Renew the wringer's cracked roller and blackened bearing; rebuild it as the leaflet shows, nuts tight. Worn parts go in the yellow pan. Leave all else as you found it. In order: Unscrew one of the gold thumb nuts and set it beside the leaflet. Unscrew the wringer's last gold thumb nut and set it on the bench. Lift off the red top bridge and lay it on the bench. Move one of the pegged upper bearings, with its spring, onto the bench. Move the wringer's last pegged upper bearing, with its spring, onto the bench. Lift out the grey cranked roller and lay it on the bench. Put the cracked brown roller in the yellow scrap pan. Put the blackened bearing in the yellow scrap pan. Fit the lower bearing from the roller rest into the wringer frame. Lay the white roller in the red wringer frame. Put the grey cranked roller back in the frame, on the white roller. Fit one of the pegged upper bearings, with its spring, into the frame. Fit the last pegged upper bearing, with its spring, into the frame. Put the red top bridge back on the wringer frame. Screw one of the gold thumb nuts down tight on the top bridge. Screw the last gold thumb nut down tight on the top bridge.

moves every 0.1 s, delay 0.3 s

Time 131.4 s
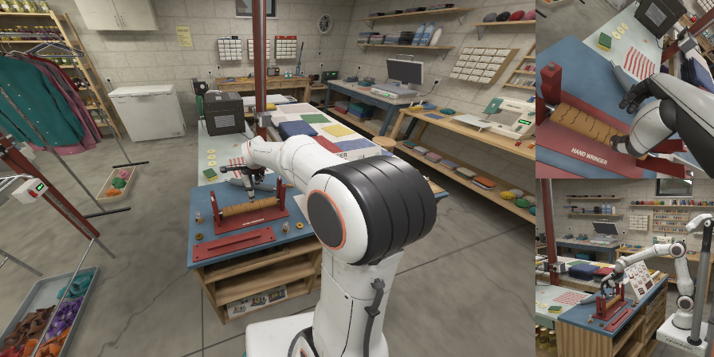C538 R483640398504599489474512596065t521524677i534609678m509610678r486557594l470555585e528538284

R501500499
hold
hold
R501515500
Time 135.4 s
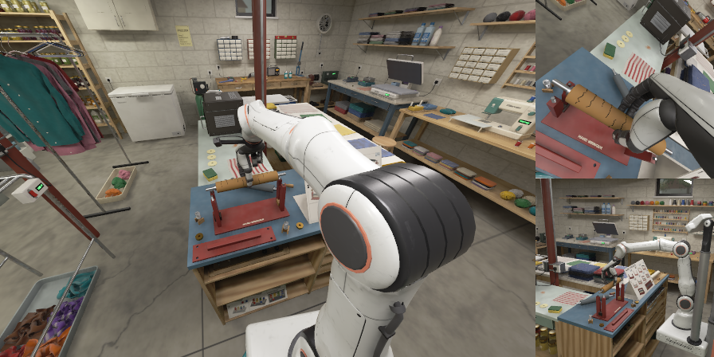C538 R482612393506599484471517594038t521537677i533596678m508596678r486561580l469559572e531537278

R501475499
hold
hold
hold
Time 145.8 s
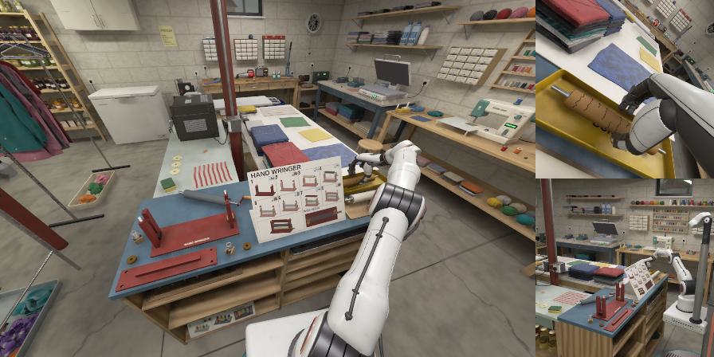C538 R627653448497599510471490595054t521529677i533604679m509604678r486557594l470555584e583586329

hold
hold
Rt500498500i500502500
Rt499489501i498513502m499489495
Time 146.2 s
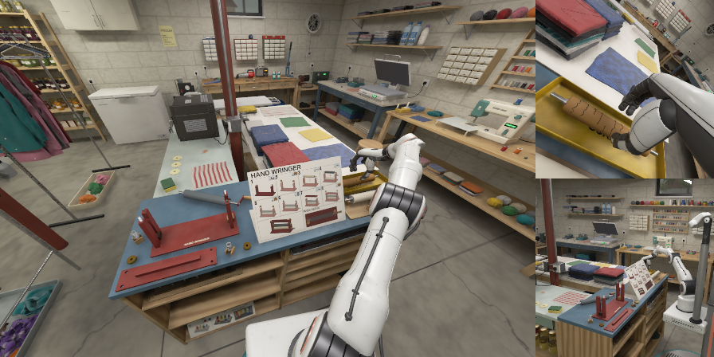C538 R627648448497599510471490595054t521529677i533604679m509604678r486557594l470555584e582585328

Rt500474502i494528502m498465468
Rt500464499i493536498m499463446
Rt501468496i492528495m501477443
Ri494514496m502493468
Rm501499485
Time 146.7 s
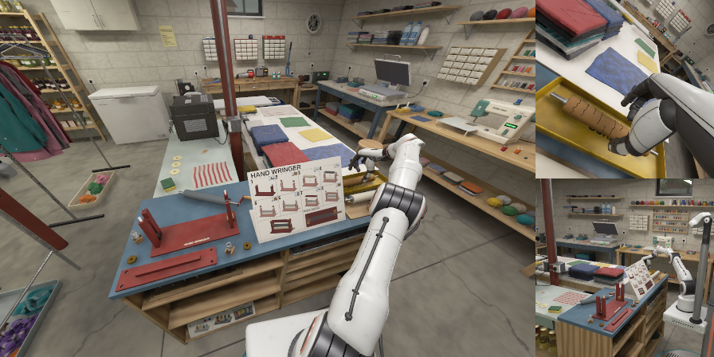C538 R627648448497599510471490595071t521509679i529628681m507575654r486557594l470555584e582585328

Rt500498500m500500494
hold
Rm500500499
hold
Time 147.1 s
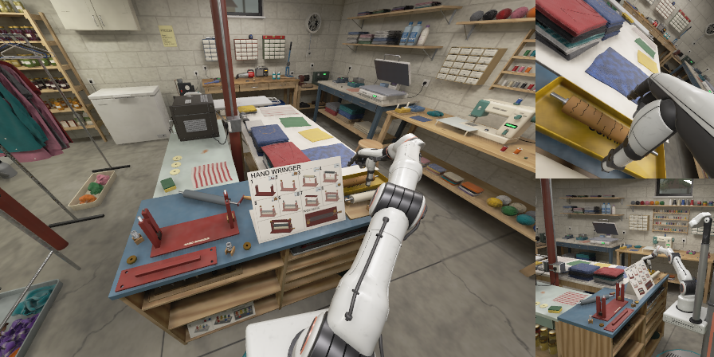C538 R627648448497599510472490595100t522484675i522649676m509562608r486557594l470555584e582585328

R499489499500501500500t500510502i500495502
R499471499500503501500t500516502i500489502
R498452498500506502500t500514500i500490501
R495442496499508503500t500510500i500490500
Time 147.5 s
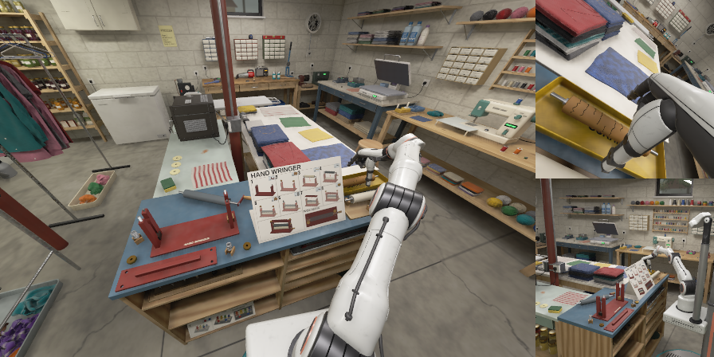C538 R627647448496599509472490595099t522485675i522648676m509562606r486557594l470555584e582585328

R488437494499509504500t500510500i500489500
R480438490499509504500t500513500i500488500
R473445487499509504500i500488500
R468456484499509504500t500510500i500489500
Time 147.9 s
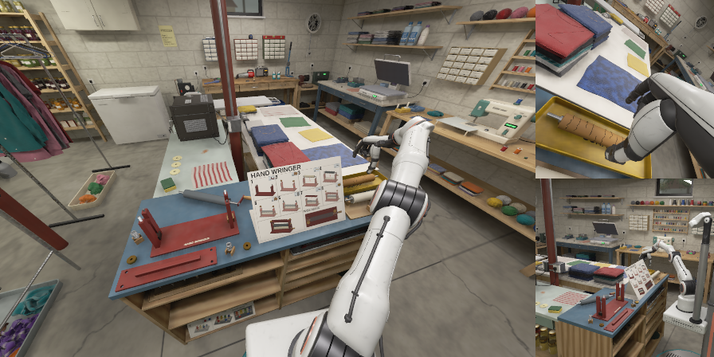C538 R626626447494599509482490598074t522503677i522633678m509562606r486557594l470555584e581582327

R465465483499508504500t500509500i500488500
R460471481499507503500t500509500i500488500
R456476479499507503500t500509500i500488500
R450480477499507503500t500509500i500489500
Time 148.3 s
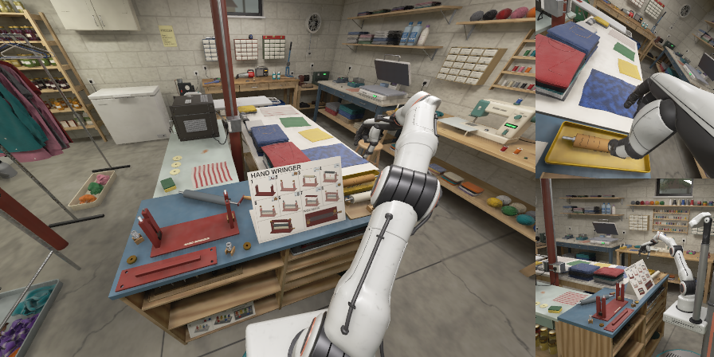C538 R614605441488599510497490599051t522517677i522617678m509562606r486557594l470555584e572566319

R445485474499508503500t500509500i500495500
R441488472500508504500t500503500i500496500
R441489472500507504500t500499500i500499500
R441489472499507504500t500507498i500490498m500500498r500501498l500500499
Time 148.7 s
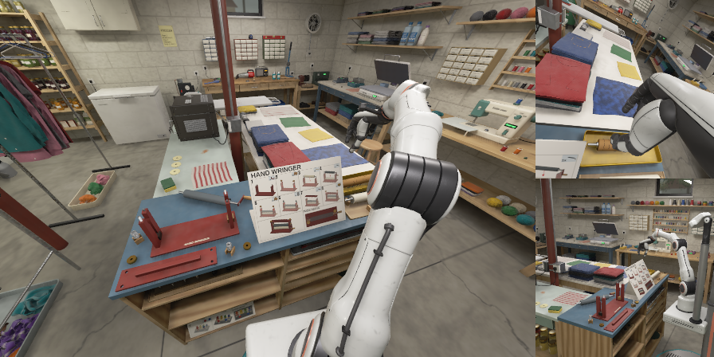C538 R596596434485598511507490599034t522527677i522603678m509562606r486557594l470555584e558549305

R441490472499507504500t500502500i499499500m500501500r499500500l500500501
R442490472499507503500t500507499i500494499m500500499r500500499l500500499
R441490472499507504500t499498501i499504501m500500501r500500501l500500501
R441490473499507504500
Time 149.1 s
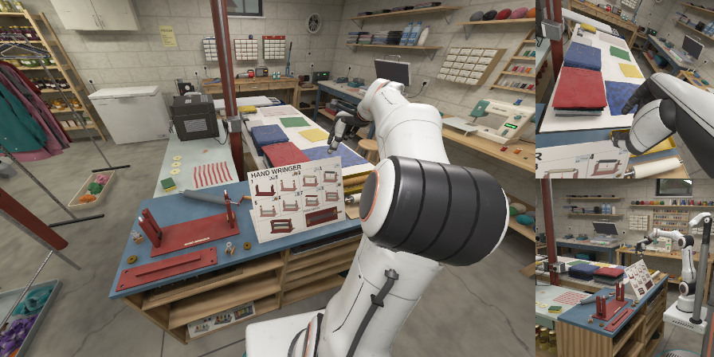C538 R567591421480597514522490597023t522534676i522596677m509562604r486557593l470555584e543538284

R441491473499507504500
R441492472499507504500t500499500
R441493472499507504500
R441494473499507504500
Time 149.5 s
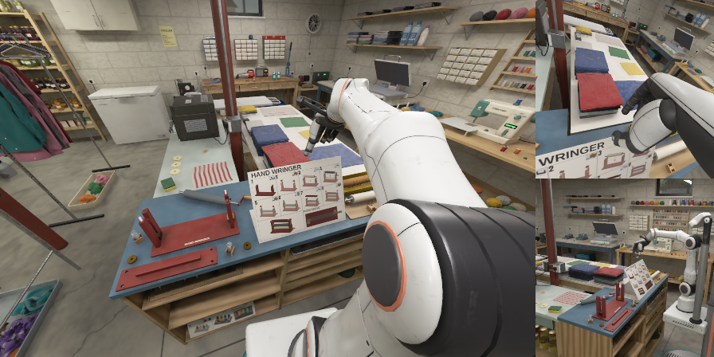C538 R541587409477596518535491593026t521534677i521599678m509562605r486557594l469555585e536536266

R440495473500507504500
R440496473500507504500
R440497473500506504500
R440498473500506504500
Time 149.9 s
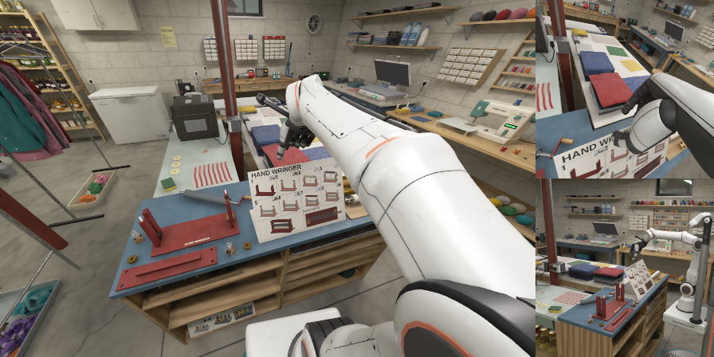C538 R515584397474594522547492588027t521533677i521600678m509562605r486557594l469555585e538537252

R440500473500507504500
R439501473500507504500
R439501473500507504500
R440501473500506504500
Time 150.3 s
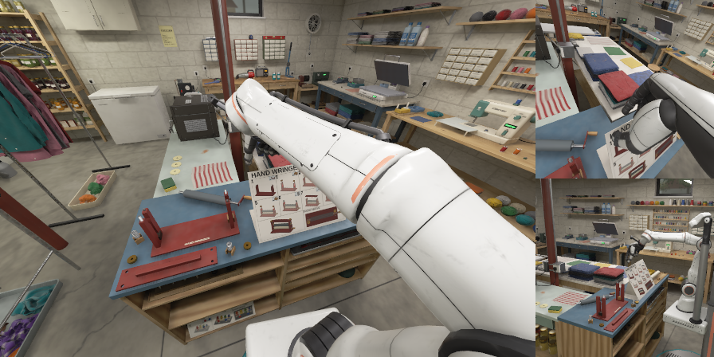C538 R489583386473592528557492582027t521533677i521600678m509562605r486557594l469555585e544537250

R440502473500506504500
R439503473500507504500
R439503473500507504500
R439502473501507504500
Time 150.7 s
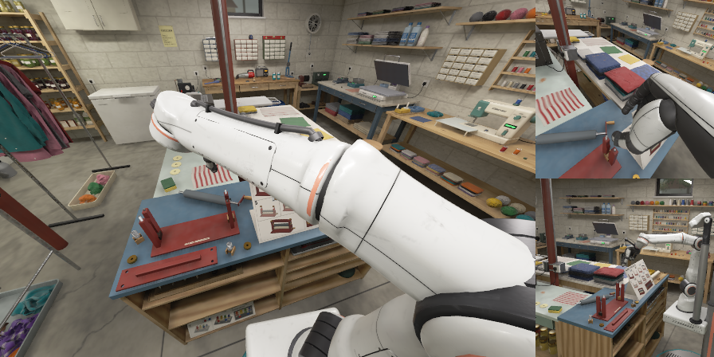C538 R462583374471589535567493574027t521533677i521600678m509562605r486557594l469555585e543536259

R440502474501506504500
R439503473501507504500
R440505473501507504500
R441512473501508504500
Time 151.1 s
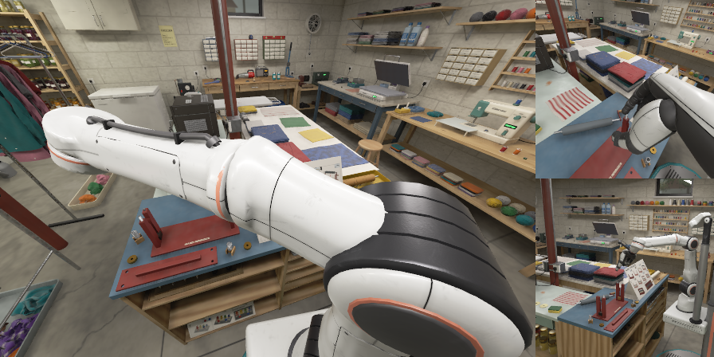C538 R435583362471587541576494565027t521533677i521600678m509562605r486557594l469555585e528536268

R444522475502509504500
R452536479502509504500
R462550483503509504500
R476560489503509504500
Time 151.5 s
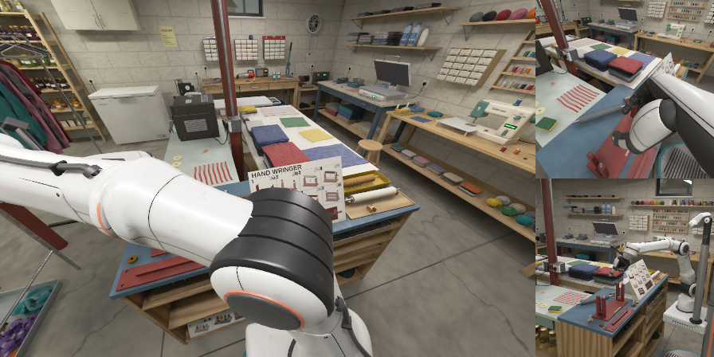C538 R410586351472584547584497555027t521533677i521600678m509562605r486557594l469555585e505542273

R488566494503508503500
R496566498502507503500
R499567499502507503500
R501560499502506502500
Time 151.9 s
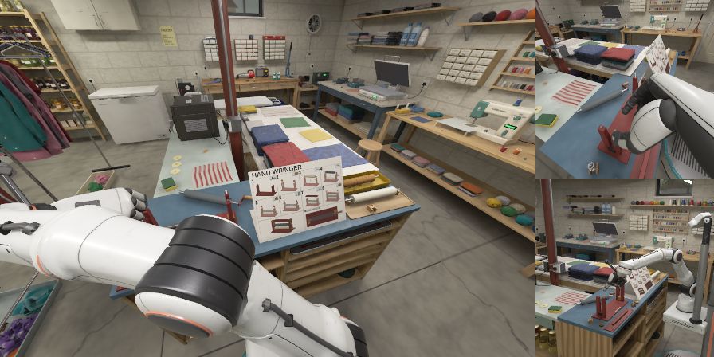C538 R395608345476580556591498541027t521533677i521600678m509562605r486557594l469555585e485553274

R502550499501505501500
R502532499500504501500
R501514500
hold
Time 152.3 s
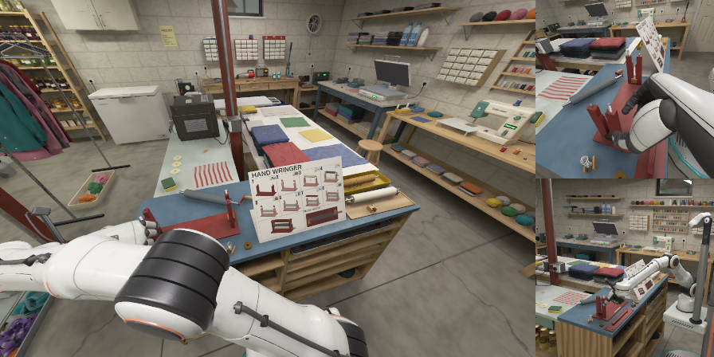C538 R394636345480576562595499532027t521533677i521600678m509562605r486557594l469555585e476560274

hold
hold
hold
hold
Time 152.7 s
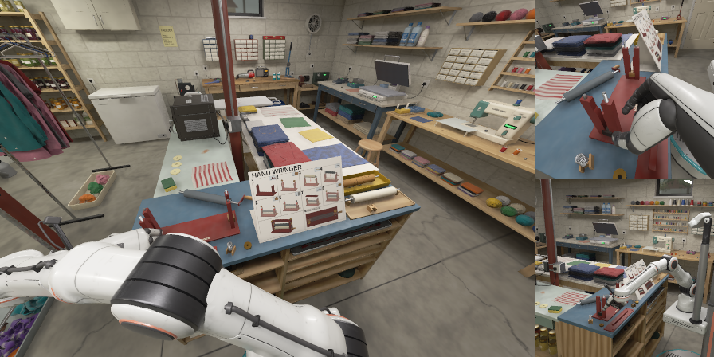C538 R394642345481576562596500529027t521533677i521600678m509562605r486557594l469555585e472564275

R503499500
hold
R502500500
hold
hold
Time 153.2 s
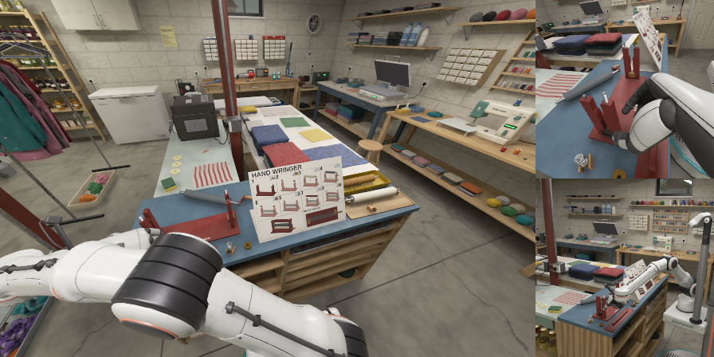C538 R395642345481576562596500529027t521533677i521600678m509562605r486557594l469555585e473563275

R499509508
R496520516
R495527520500499500500
R495525520
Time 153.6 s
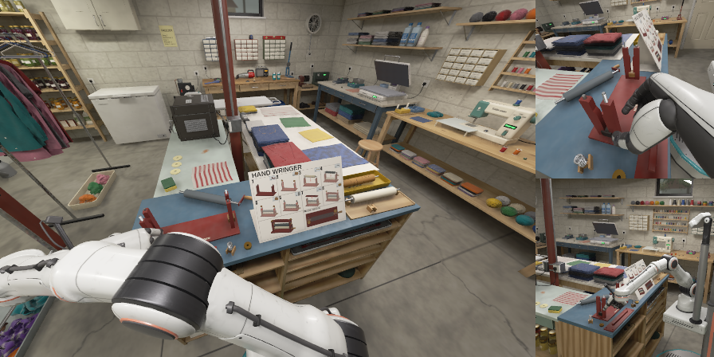C538 R394642345481576562596500530027t521533677i521600678m509562605r486557594l469555585e473563275

R496520516
R497513512
R499506506
hold
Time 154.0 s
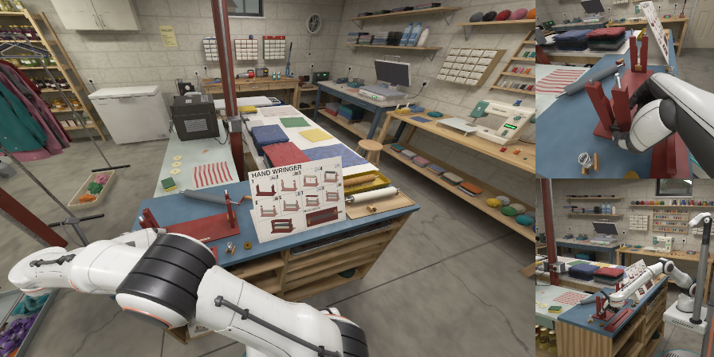C538 R392653354481576562595500530027t521533677i521600678m509562605r486557594l469555585e468570279

Rt500506500i500493500
hold
Rt500505500i500493500
R500500503500500500500t500504500i500493500
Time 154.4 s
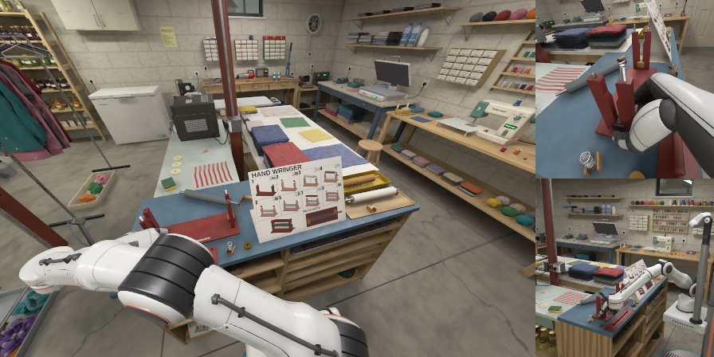C538 R391656356480576562595500530026t521533677i521600678m509562603r486557594l469555585e466572281

Rt500504500i500493500
Rt500504500i501492500
Rt500502499i501495498l501500499
Rt500507498i501492497m500500499r500500497l501500497
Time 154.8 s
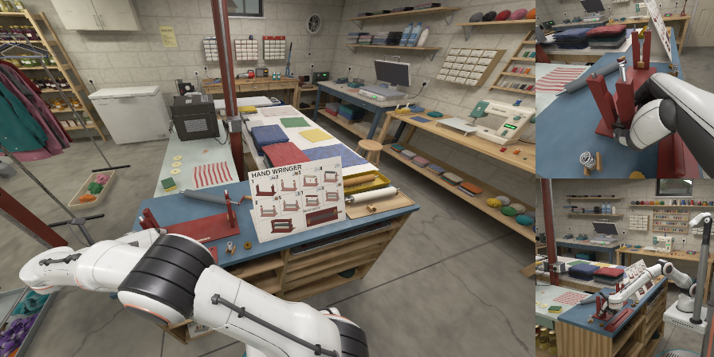C538 R391656356480576562595500530015t521540677i522590679m509562603r486557594l469555585e466572280

Rt501512497i502488496m500500496r500500496l501501496
Rt501513497m500500496r500500496l501501496
Rt501514497i502487497m500500496r500500496l501501496
Rt501513497m500500496r500500496l501501497
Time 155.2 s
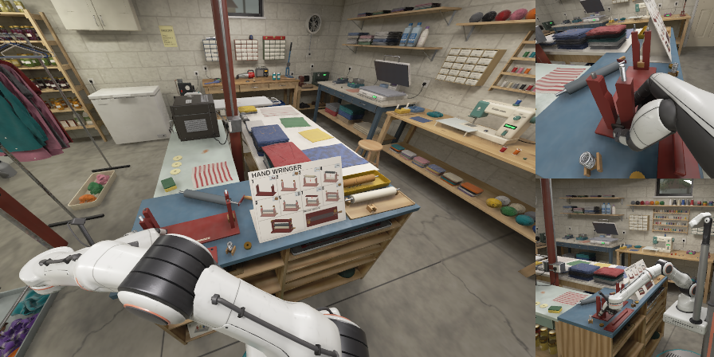C538 R391656356481576563595500530013t521541677i522587678m509562602r486557592l470556583e466572280

R500499502m500500496r500501496l500501497
Rm500500496r500501496l500501497
Ri502487496m500500496r499501496l500501497
R500493501t503513497m500500496r499501496l500501497
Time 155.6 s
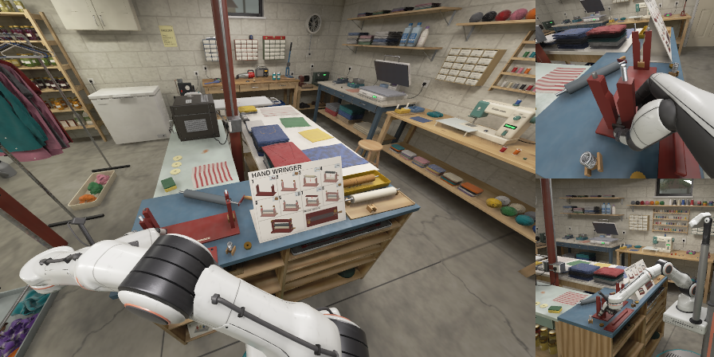C538 R391656356481576562595500530012t521542676i522587679m509562597r486557587l470557578e466572281

R500482501m500501496l500501497
R500467501r500502498
R500454501
R500447501r500502499
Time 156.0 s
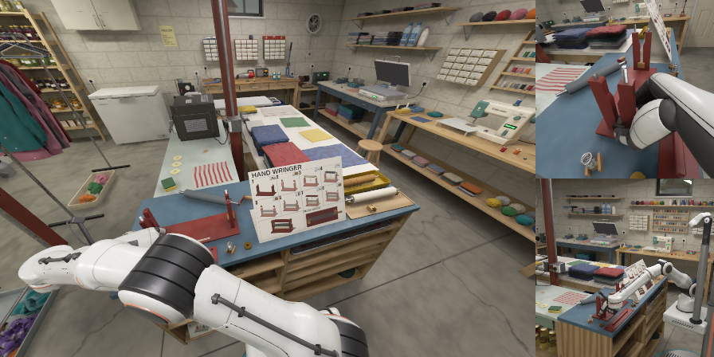C538 R391655356481576562595500530013t521542676i522588679m509563591r486558582l469559574e467572280

R500444501
R500444501
R501444500
R505449501
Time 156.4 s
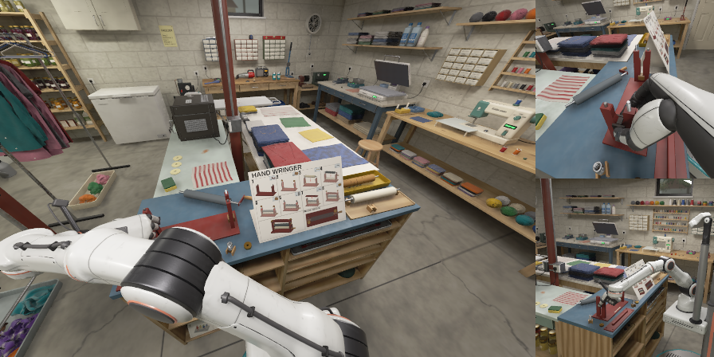C538 R391635356480576562595500530013t521542676i522588679m509564589r486560580l469559573e471567280

R512458505500500500500
R526471513499500499500
R542481520498501499500
R554486525497501499500
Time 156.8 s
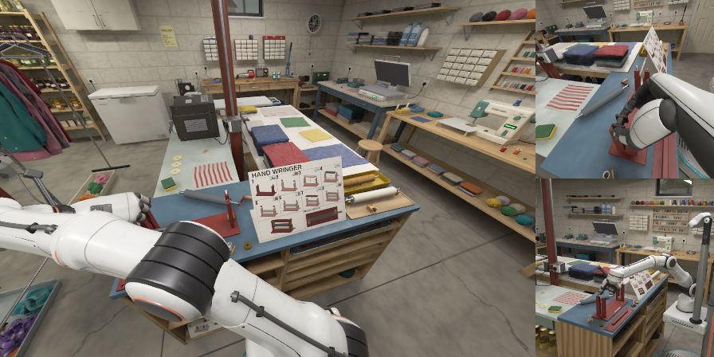C538 R393613356480576561595500530013t522542677i522588679m509564589r486560580l469559573e475562279

R558488527497500499500
R558488527497500499500
R558488527497501498500
R559487527496502498500
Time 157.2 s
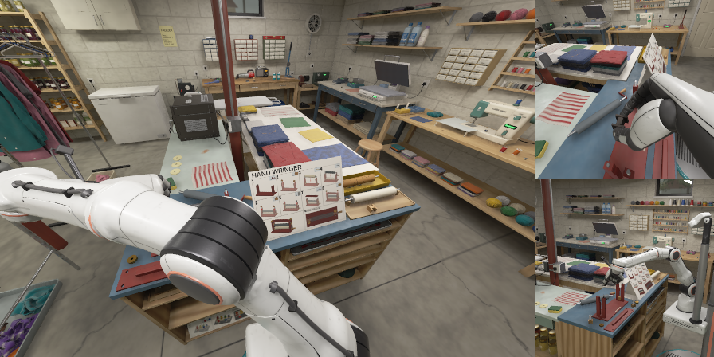C538 R412606366481579558595500530013t522542677i522588679m509564589r486560580l469559573e488552280

R558488527496501498500
R559488528497501498500
R560488528497501498500
R559487528497501498500
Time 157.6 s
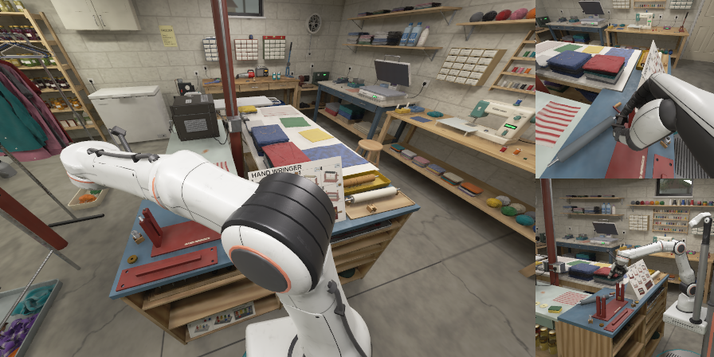C538 R437601378482582554595501530013t522542677i522588679m509564589r486560580l469559573e506543280

R558487527497501498500
R559488527497501498500
R559488526498501499500
R561489526498501498500
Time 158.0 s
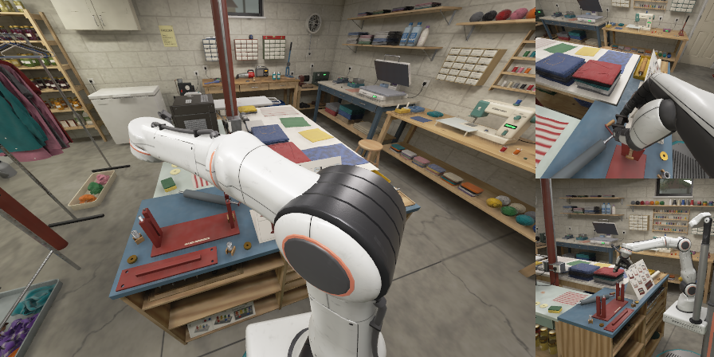C538 R459597388484585550595500530013t522542677i522588679m509564589r486560580l469559573e519538278

R561489525497501498500
R547492519
R523495508
hold
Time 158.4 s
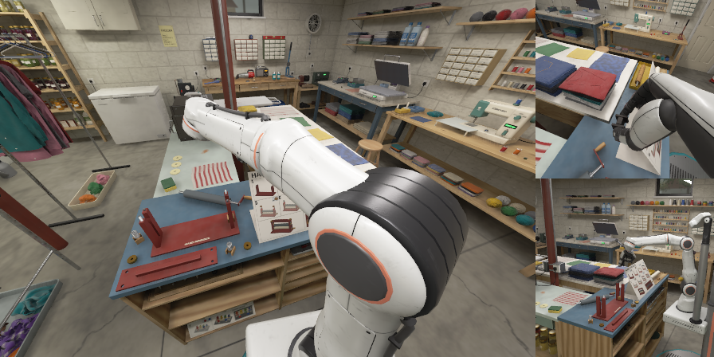C538 R488593401485588545595500530013t522542677i522588679m509564589r486560580l469559573e528537275

hold
Rt501509498i500491497r499501499
R515498505499501499500t501505499i500494498r499501500
R540495514498501499500m500500501r500500501l500500501
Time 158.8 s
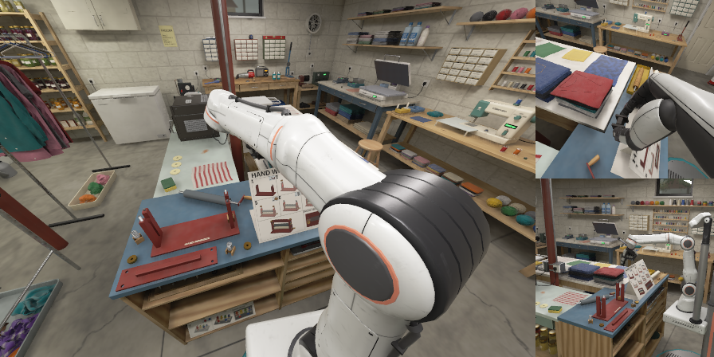C538 R497591405486589544595500530013t522542677i522588679m509564589r486560580l469559573e530537274

R558494520497500499500m500500502
R563494520497500499500t501507498l501499501
R563494518497500499500t500508498i501492498l501500500
R563495516498501499500t500509498i501490498m500500499r500500499
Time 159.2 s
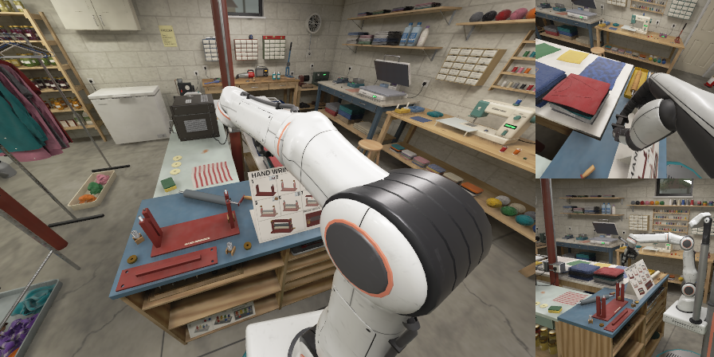C538 R508590409488590542596499529014t522541677i522588678m509564590r486561581l469559573e531537275

R565496515498501498500t501510498i502489497
R564497514498501498500t501511497i502488496l500500499
R564498514498501498500t501513497i502487496m500501499r499501499
R564499514498501498500
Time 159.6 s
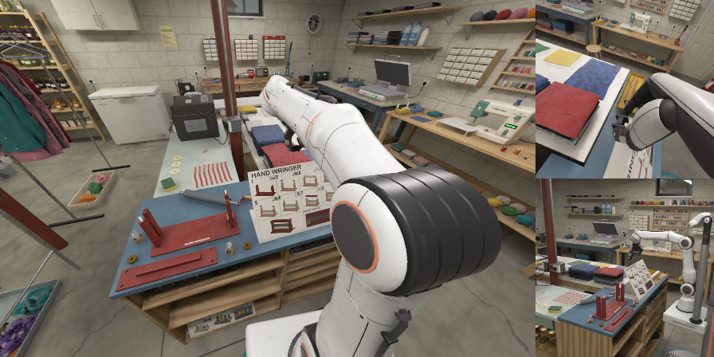C538 R536589416488592537596501529013t522541676i522588679m510563590r486561581l469559573e533537277

R564498513498501498500
R564498513497501498500
R564498514498500498500
R564499514498500498500
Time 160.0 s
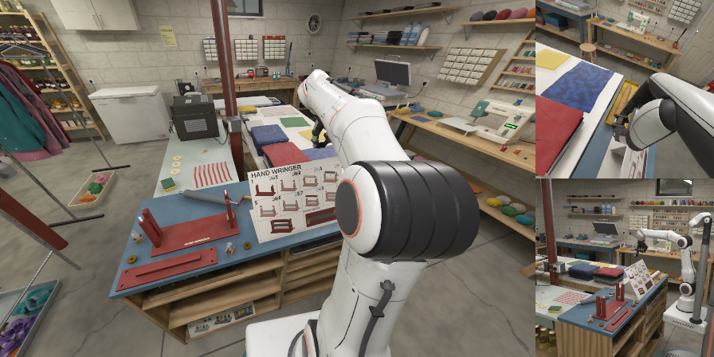C538 R563588423490594533596501529013t522541676i522587678m510564589r485561580l469559572e536538283

R564499513498501497500
R563501513498501497500
R561508513498501498500
R559519513497501498500
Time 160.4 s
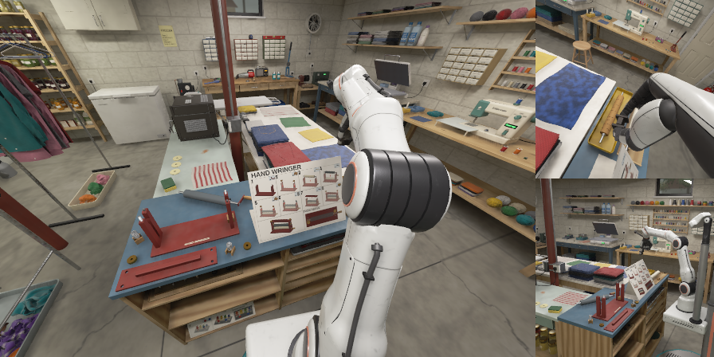C538 R592588428491596527596501529013t522541676i522587678m510564589r485561580l469559572e542542295

R550534511497501498500
R538547508497500497500
R524556506498500497500
R510561503498501498500
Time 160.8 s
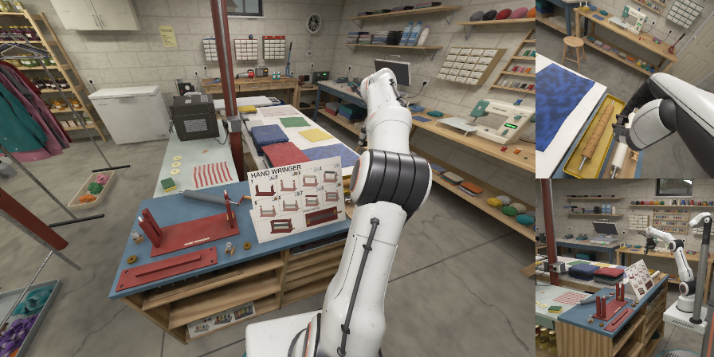C538 R617595434493597521596501529013t522541676i522587678m510564589r485561580l469559572e553550310

R502563501498501498500
R499564500498500498500
R498559500498500498500
R498548500498501498500
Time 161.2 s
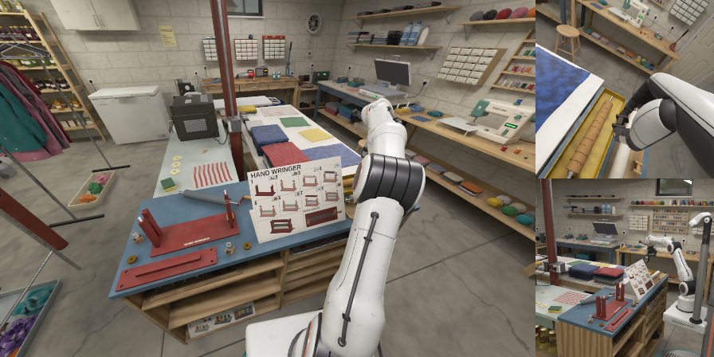C538 R627620436495599516596500529013t522541676i522587678m510564589r485561580l469559572e558556316

R498530499
R498513499
hold
R499498499500500500500t500511497i501489497r500500499
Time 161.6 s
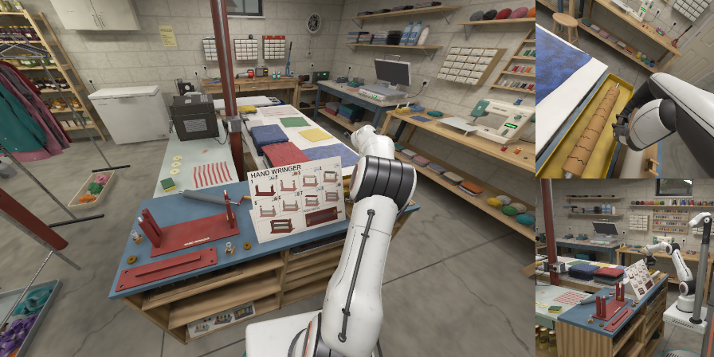C538 R627644436497599512596499528013t522541676i522587678m510564589r485561580l469559572e559560320

Rt500507498i501493498
Rt500506499i501494499m500499501r500500501l501500501
Rm500499502
Rr500499502l501499502
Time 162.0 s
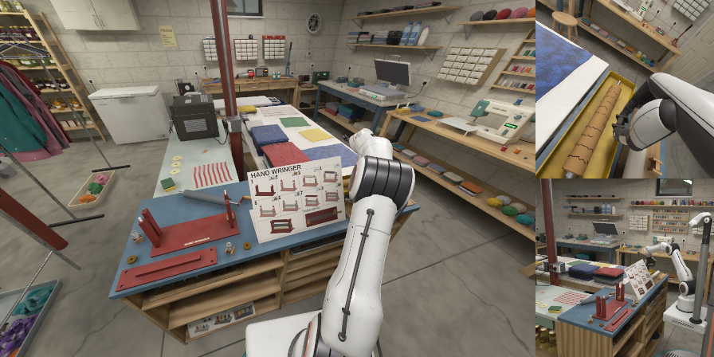C538 R627645436497599513596499528014t522541676i522588678m510564589r485561580l469559572e559561321

R499498498m499500502
hold
R499499498
hold
hold
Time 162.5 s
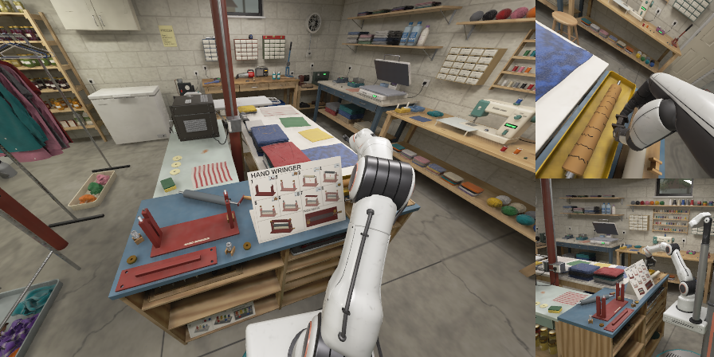C538 R627645436497599513596499528014t522541677i522588679m509563591r486560582l469558574e559560321

R500509499
R501521499499500500500
R501528499i501492498
R500525499i501493498
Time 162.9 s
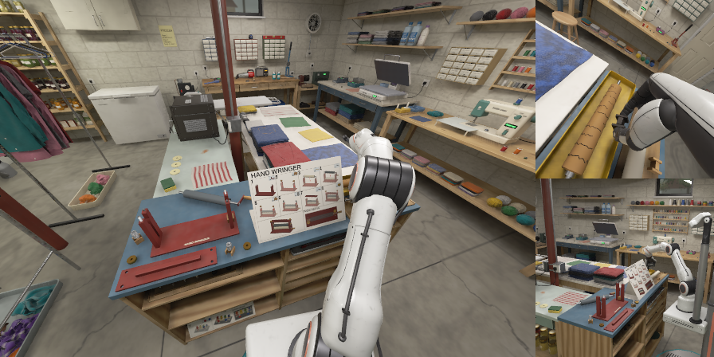C538 R627646436497599513596499528014t522541677i522588679m509563592r486560582l469558574e559560321

R499519498
R500513499501500500500
R500506499m500500501
Rt500505499i500495499
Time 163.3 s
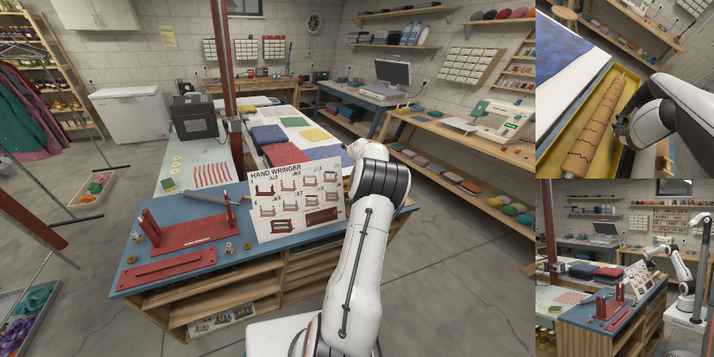C538 R627657436497599511596500528014t522541677i522588679m509563592r486560582l469558574e560563323

R499499499t500502500i500498500m501500500
R499499499t500499500i500501500m500500499
Rt500498500
Rt500498500i500502500m499500500
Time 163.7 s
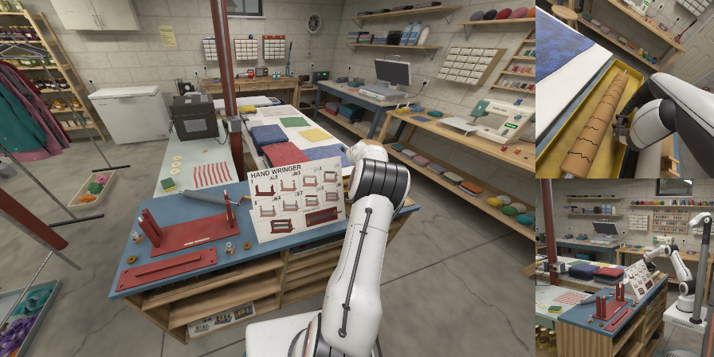C538 R627660436497599512596500528014t522541677i522588679m509563592r486560582l469558574e560564324

Rt500498500
Rt500495500i499507500m500500502r500499502l500499502
Rt500497500m500500503r500500504l500500504
Rt500499500i499504499m500496506r500500505l500499505
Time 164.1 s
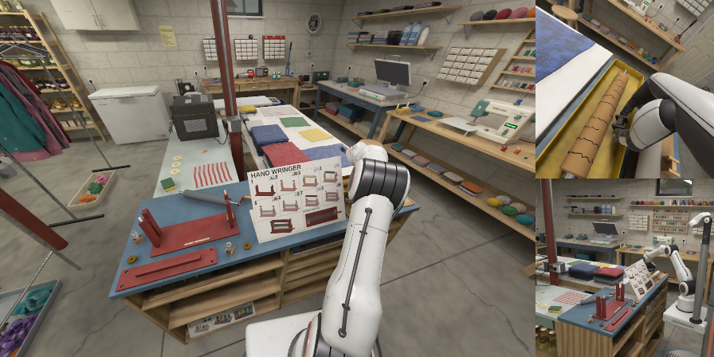C538 R627660436497599512596499528017t521539677i522590679m509563591r486560582l469558574e560564324

Rm500496507r500500505l501500504
Rm500498506
Rr500500503l501500502
Rm500501503r500500503l500500502
